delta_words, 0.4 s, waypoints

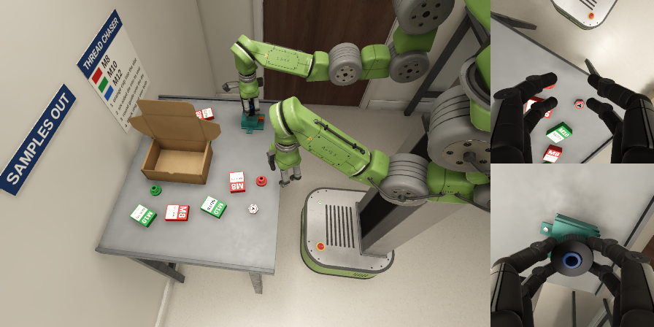R -34 772 726, 0 100 0, -21 0 98, 35, tips 19 -26 146, 18 26 146, -18 26 146, -18 -27 146. L 67 718 405, 0 100 0, 39 0 -92, 38, tips 18 27 146, 18 -27 146, -18 -28 147, -18 28 147. Camera 1703, -6 85 52, 100 7 0

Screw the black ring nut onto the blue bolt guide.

R down 3 cw 3 close 15t499513496i500480494m501479493r501521493 L near 1 tipaway 0 open 1t500500500i500500500m500500500
